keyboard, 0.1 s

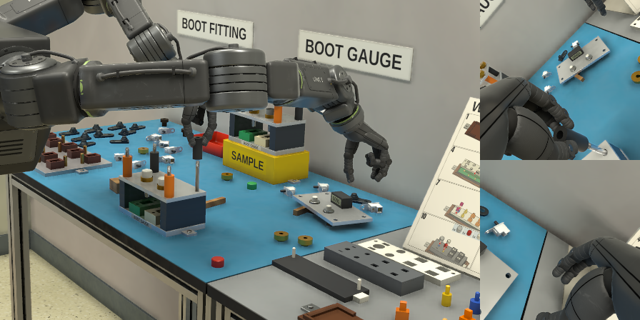R 252 428 1465, 0 100 0, 92 0 39, 42, tips 13 12 104, 20 66 106, 5 67 106, -8 34 55, -18 33 50. L -65 371 1477, 0 100 1, -82 0 -58, 11, tips 12 -25 104, 20 -47 105, 5 -50 105, -9 -36 47, -18 -35 42. Base. Camera 549, 1 27 96, 100 -4 0

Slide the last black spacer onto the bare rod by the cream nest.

L> a1 s1 x11
